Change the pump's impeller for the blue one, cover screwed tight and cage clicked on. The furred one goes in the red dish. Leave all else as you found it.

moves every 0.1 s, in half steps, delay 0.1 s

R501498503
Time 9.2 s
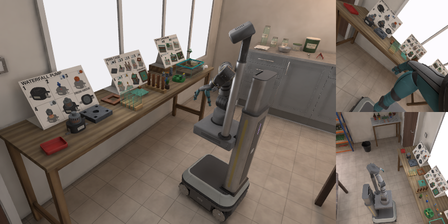C529 R559633517500600500426500567081t513490603i518589604m503590605e600608574

B500502500
B502507501
B504514502
R496500502 B505521503
B507528504
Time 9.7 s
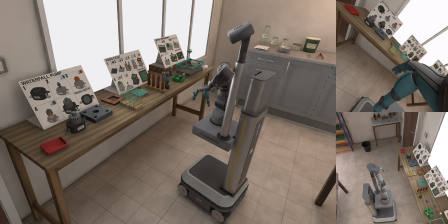C529 R556632515500600500425500567081t513490603i518589604m503590605e598608573

B509534505
B510541505
B511547506
B513552507
B515557508
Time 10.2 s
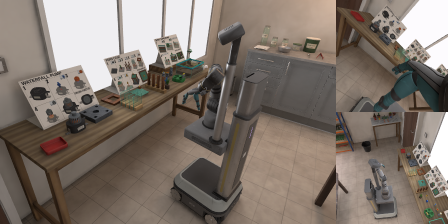C529 R540633501500600500424500565081t513490603i518589604m503590605e582608561

B515561508
B516565509
B517568510
B518571510
B518573510
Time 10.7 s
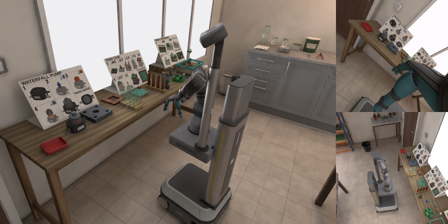C529 R515633479500600500422500563081t513490603i518589604m503590605e555608541

B518574510
B518574510
B518574510
B518573510
B517571509
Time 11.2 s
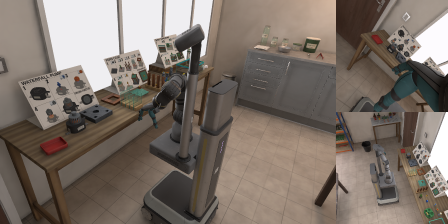C529 R484633450500600500420500559081t513490603i518589604m503590605e519608511

B517568509
B516565509
B515562509
B514558508
B513553507
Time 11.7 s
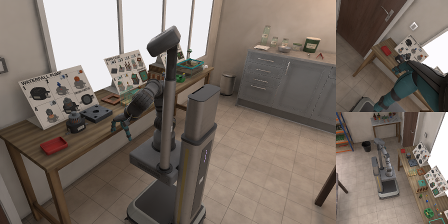C529 R462633428500600500418500557081t513490603i518589604m503590605e498608492

B512547506
B511541505
B509534505
B507528504
B505521503
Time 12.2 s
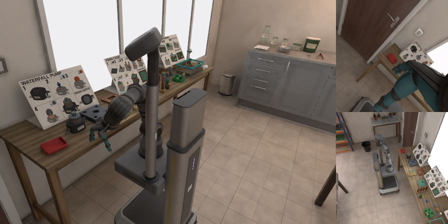C529 R446633412500600500417500555081t513490603i518589604m503590605e480608476

B503514502
B502507501
hold
hold
hold
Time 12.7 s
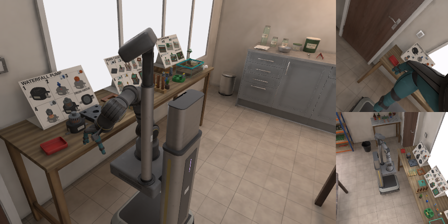C529 R443633408500600500417500555081t513490603i518589604m503590605e475608471

hold
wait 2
R501494503
R501484503e500486500
R500468504e500468500
R498454503e500454500
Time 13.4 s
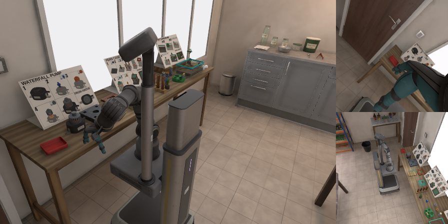C529 R443631408500600500417500555081t513490603i518589604m503590605e475608471

R498442503e499452497
R499440502e500452496
R501440503e505450496
R500444504e503450499
R500446504e503450499
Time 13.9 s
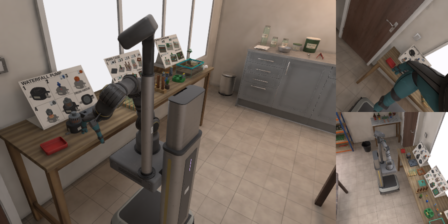C529 R443619408500600500416500555081t513490603i518589604m503590605e475597471

R498452503e497450501
R498450503e500450500
R498450503e497450501
R501448503e500450500
R501450503e497450501
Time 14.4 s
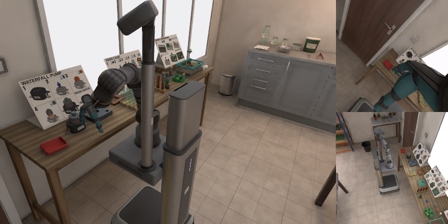C529 R443607408500600500416500555081t513490603i518589604m503590605e475586471

R501450503e500450500
R500450504e499450502
R500458504e500450504
R500470504e500458504
hold
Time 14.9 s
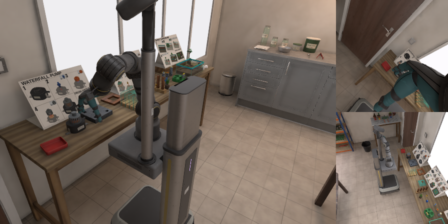C529 R443597408500600500417500555081t513490603i518589604m503590605e475573471

hold
hold
hold
hold
R485498528500502500500t500501500i500499500m500499500
R468498553500506500500
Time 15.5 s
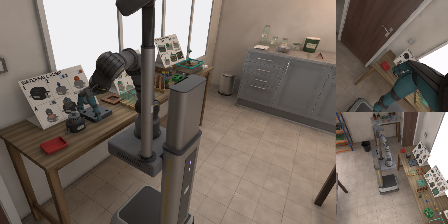C529 R443596408500600500417500555081t513490603i518589604m503590605e475572471

R451498585498508499500
R442498598498508499500
R437498607500508500500
R436498609500508500500
R436498611500508500500
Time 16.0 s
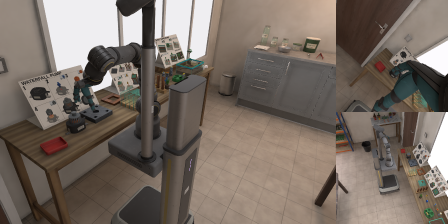C529 R432596427500600500420500560081t513491603i518588604m503589605e482568484

R436498611500508500500
R436500609502508501500
R438506605502508501500
R439520603502508501500
R440534602500508500500
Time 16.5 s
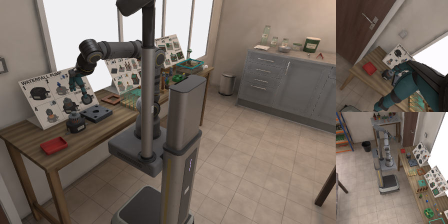C529 R418597451500600500423500564081t513491603i518588604m503589605e491567492

R441544600499508502500
R442548598499508502500
R442550598
R442552598502506501500
R442554598502508501500
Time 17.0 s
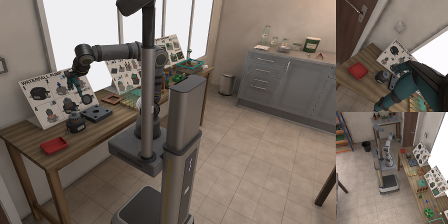C529 R405607473500600499427501568081t513491603i518588604m503589605e495568494

R443556597500508500500
R443558597500508500500
R444562595500508500500
R444564592502508501500
R445566591501508503500
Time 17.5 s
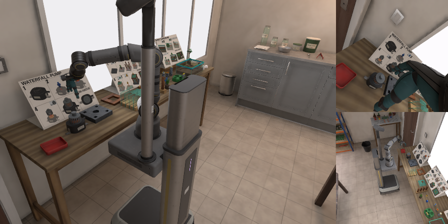C529 R393621495501600500432501573081t513491603i518588604m503589605e490567493

R446570589501508503500
R449572588499508502500
R449578584500508500500
R452578579502508501500
R460572567501508503500
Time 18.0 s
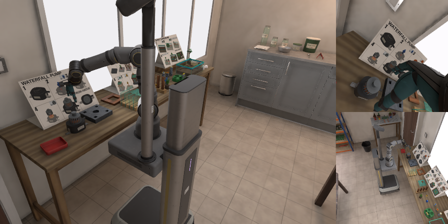C529 R381637514501600500436501577081t513491603i518588604m503589605e477568493

R470560552501506503500
R481536530
hold
R498502503
hold
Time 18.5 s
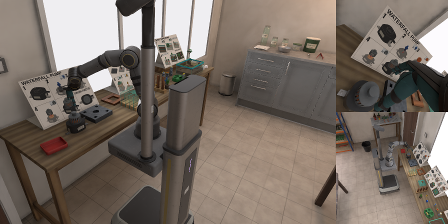C529 R376647522500600500439500579081t513491603i518588604m503589605e466570493

hold
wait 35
R501514498t500504501i500497501m500498500
R502528497t500511501i500489501m500493500
R503544492t500516501i500485501m500488500
R503552492t500513500i500488500m500488500
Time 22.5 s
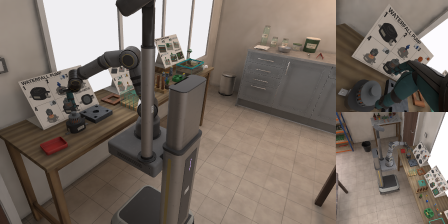C529 R376651522500600500439500579067t513500605i518578606m503582605e465570493

R503558492t500512500i500489500m500488500e475510487
R502556494t500513500i500489500m500488500
R502548497t500515500i500488500m500488500
R501538498t500512500i500488500m500488500
R502526501t500510500i500487500m500488500
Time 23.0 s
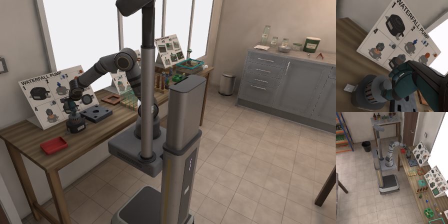C529 R376662520500600500439500579033t513518605i518562606m503565605e461572491

R502514501t500501500i500494500m500488500
Rt500496500i500495500m500495500
R501502503t500499500m500497500
Rt501509498i500492498m500498499
Rt502518495i499488496m500496498
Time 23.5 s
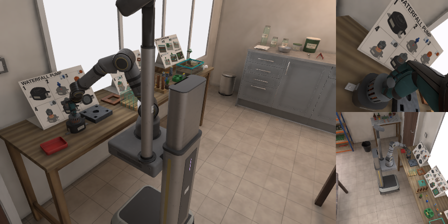C529 R376664520500600500439500579021t513520605i518554606m503554606e459573491

Rt502523493i499485494m500494497
Rt502521493i499485494
Rt502521493i499484494m500493497
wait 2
R501498503500504500500
R501484503500514500500
R502466501500526500500
R505442503500532500500
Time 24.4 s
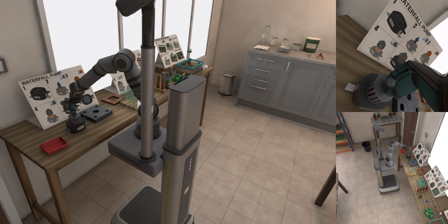C529 R376664520500600500441500581016t513524604i518552606m503553605e459573491

R512432503500536500500
R542442508498536499500
R575464512498538499500
R598492517501536498500
R604518519501536498500
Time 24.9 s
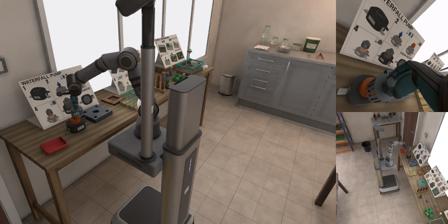C529 R383652521500600500465500594016t513524604i518552605m503553605e465570491

R591552517501536498500
R572580513498538499500
R547602508499538497500
R525608506501536498500
R510588504500524500500
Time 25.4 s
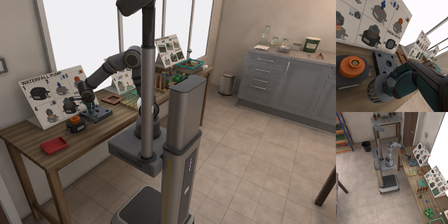C529 R401664524500600500493500600016t513524604i518552605m503553605e468570491

R503560502
R502530501
R502512501500500500500
hold
hold
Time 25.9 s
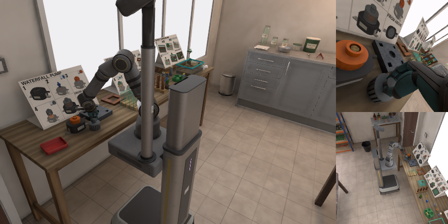C529 R403677524500600500503500600016t513524604i518552605m503553605e458573489

Rt501516495i499488496m501496499
R501498503t500506499i500496499m500499500
Rt500499500i500501500m500501500
Rt500499500i500501500
Rt500499500i500502500m500502500
R499498502500502500500t500498500i500502500m500502500
R499486502500514500500t500495500i500507500m500506500
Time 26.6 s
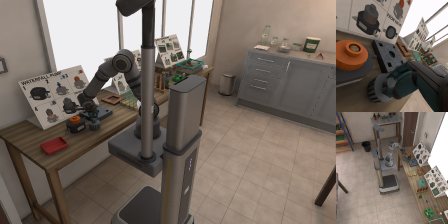C529 R403677524500600500503500600021t512521605i519554606m503555605e458573489

R499470502500526500500t500490500i499512500m500511500
R496448500500536500500t500486499i499516499m500515500
R489436498500540500500t500483499i499517499m500517500
R470440495498540499500t500486500i500514500m501514500
R448452496498540499500
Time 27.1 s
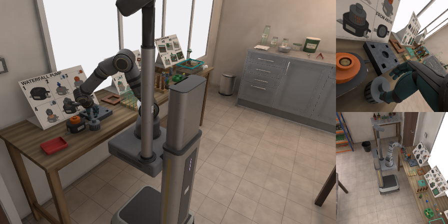C529 R401667524500600500526500597056t512505604i518574605m503573605e459573489

R423472491498540499500
R408486489500540500500
R404500487500540500500m500501500
R414512490500540500500
R440532493500540500500
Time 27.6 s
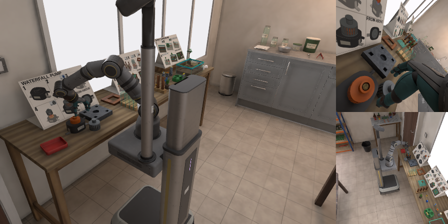C529 R386663522501600500552500586069t512498605i518580606m504579605e444582488

R464548496501538503500
R486556500501538503500
R494554501501536503500
R501536503500526500500
hold
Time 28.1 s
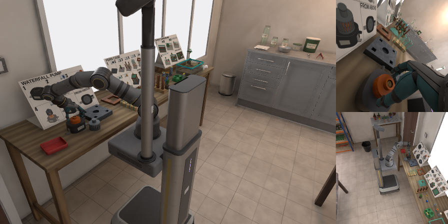C529 R377672521500600500575500566069t512498605i518580606m504580605e431597489

R502502501
R501498503499500502500
hold
hold
R500500500
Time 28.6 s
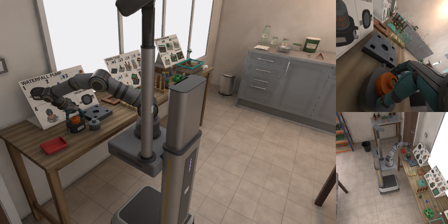C529 R377675521500600500579500562069t512498605i518580606m504580605e430599490

hold
Rt501505500i500496500m500494500
R501498503500496500500t501511500i500490500m500489500
R501498503500494500500t500511500i500490500m500488500
R501498503500494500500t500510500i500490500m500495500
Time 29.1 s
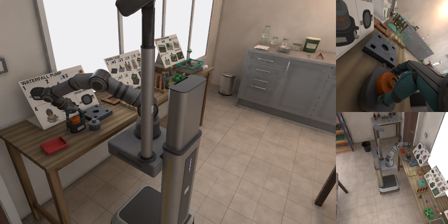C529 R377675521500600500578500563055t513505605i518573606m504572605e430599490

R501500503500494500500t500498500i500497500m499500500
R502500501500494500500t501513499i500494499m500495499
R502498501500482500500t501528496i499485498m500490498
R500498500500460500500t503540490i499477495m501487497
R499498502500430500500
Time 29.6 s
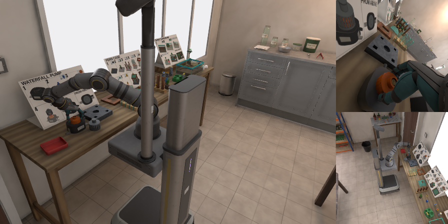C529 R377675520500600500570500572049t515507605i517570605m503569605e432596488

R498498503500400500500t500539489i500475495m501485497
R498498503500380500500t498539489
R498498503500370500500t497538490m502486497
R499498502500366500500t498535491i501478496m502487497
R500498500500366500500t500532493i500481497m501488498
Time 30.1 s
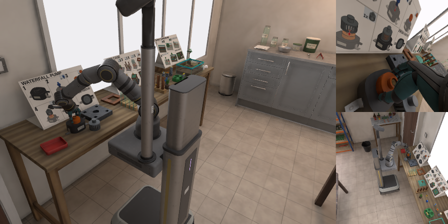C529 R377675520500600500500500600049t512507605i517569605m503568605e442585486

R500498500500368500500t501527495i500485498m500490498
R501498498499368502500t501524496i499487498m500491498
R503498499497384501500t501521497i500489498m501492498
R503500499497410501500t501522497
R502500501500434500500t502525496i500484498m501489498
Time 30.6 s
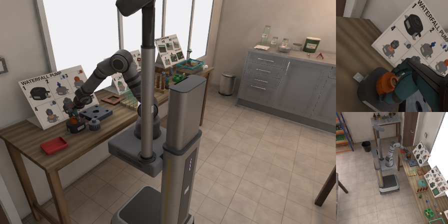C529 R377674520500600500417501555050t511507604i518570605m503570605e455575493

R502500501500444500500t502529494i499481497m500487497
R502500501500448500500t503532493i499479497m500486497
R502502501498446499500t503533492i499478496e525514606
R502502501498442499500
R502500501497438501500t503532493e533542630
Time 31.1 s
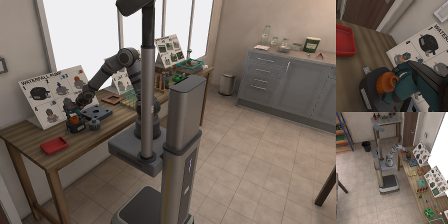C529 R377675520501600501401501514049t512508604i518570605m503570605e460575509

R502498501497438501500t503531493i499479496
R501500498498428499500t503529494i499481497m501487498
R501500498498406499500t503528495
R502498501497386501500t503527495i499483498m501488498
R502498501497372501500t503527496
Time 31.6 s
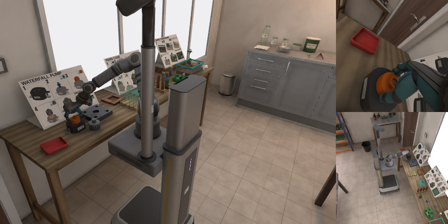C529 R377674520501600501410501457050t511507604i518569605m503569605e468589538

R502498501498368499500t503526496i499484498m500489498
R502498501500368500500
R503498502498370499500
R504498500500374500500t501528495i500482498m501489498
R504498500501388498500t501531494i500480497m501488498
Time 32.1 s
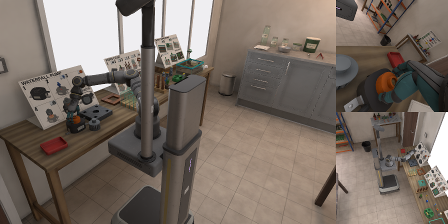C529 R377674520499600500488500401050t514507605i517570605m503569605e458617550

R503498499501414498500t501532493i500479496m501487497
R502498501501442498500
hold
hold
Rt502531494i499481497
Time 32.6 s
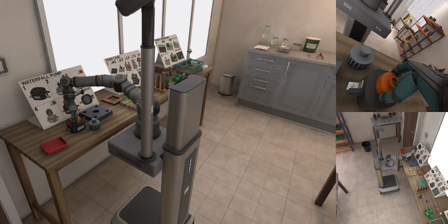C529 R377674520500600500539500408049t512507605i518569605m503569605e442622540

hold
Rt502529494i499482497m501488497
Rt501518498i499489499m501493499
R502498501500502500500t500503500i500498500m500499500
R502498501500504500500t500499500i500501500m500501500
R502498501500506500500t500499500i500502500m500501500
R500500500500514500500t500499500i500502500m500502500
R500500500500534500500t501498500i500502500m500502500
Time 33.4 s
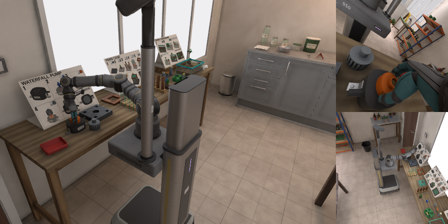C529 R377674520500600500537500407054t512505605i518571605m503571605e443622541

R500500500500562500500t501494500i500506500m500507500e551490539
R502498501500594500500t501493500i500506500m500507500
R500498500499618502500t500496500i500505500
R500496500499630502500t501500500
R499498497499632502500t500502500
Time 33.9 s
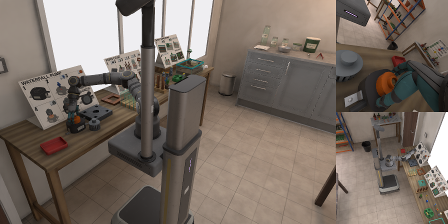C529 R377674520500600501486501401067t512498605i518578606m503578605e455617549

R498498499499632502500e574392481
R498500499499632502500
R501502498499630502500
R503502499499620502500
R501496503501598503500
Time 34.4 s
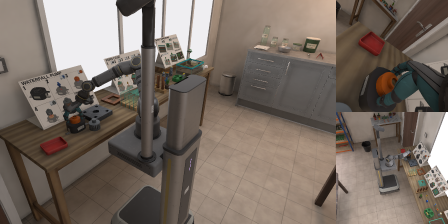C529 R377675520502600501408502460066t513500605i518579606m503579605e468592541

R497492505501574503500
R495492504501560503500e470458376
R496494502501556503500e472474387
R499494502502556501500
R499492502502560501500
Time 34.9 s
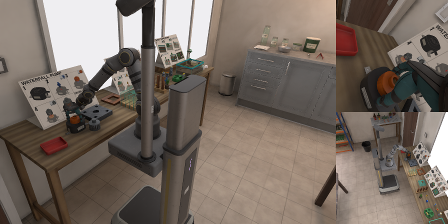C529 R377675520501600499402501520066t513500605i518579606m503579605e460575510

R498492503502564501500e482500417
R496492502502568501500e483504437
R497494505503578499500e477510450
R498496503503598499500
R498498503503618499500
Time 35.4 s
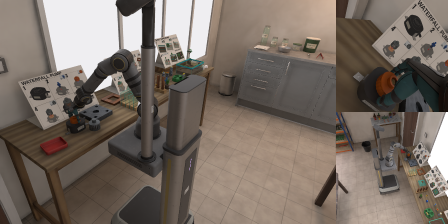C529 R377674520500600499424501565066t513500605i518579606m503579605e455575493

R499500502503630499500
R502500501501632498500
R503500499501632498500
R503500499500630500500
R503502499500624500500
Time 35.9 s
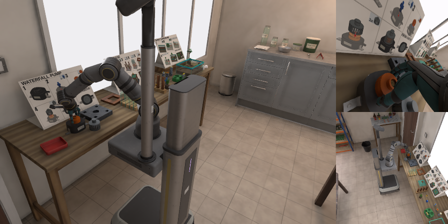C529 R377674521499600500510500600066t513500605i518579606m503579605e442584485

R503502499498608499500
R503500499499582497500
R502500501499552497500
R502500501498526499500
hold
